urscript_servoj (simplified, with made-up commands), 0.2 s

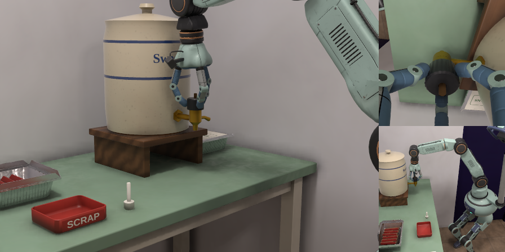R joints 28 20 73 -1 75 19, 468 -265 1018, -3 -11 -99, 69 -72 6, 36, tips 0 -26 146, 23 14 146, -23 13 146. Torso joints 156. Base. Camera 20 963 1202, 35 -92 -19, -94 -35 0
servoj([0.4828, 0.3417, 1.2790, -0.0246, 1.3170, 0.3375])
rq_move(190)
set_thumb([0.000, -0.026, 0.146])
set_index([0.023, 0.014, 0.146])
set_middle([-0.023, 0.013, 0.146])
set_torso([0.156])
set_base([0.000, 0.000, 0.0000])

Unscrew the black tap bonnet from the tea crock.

servoj([0.4933, 0.3029, 1.3405, 0.0017, 1.2428, -0.1270])
rq_move(216)
set_thumb([0.000, -0.012, 0.140])
set_index([0.004, 0.002, 0.137])
set_middle([-0.001, 0.001, 0.136])
set_base([0.000, 0.000, -0.0002])
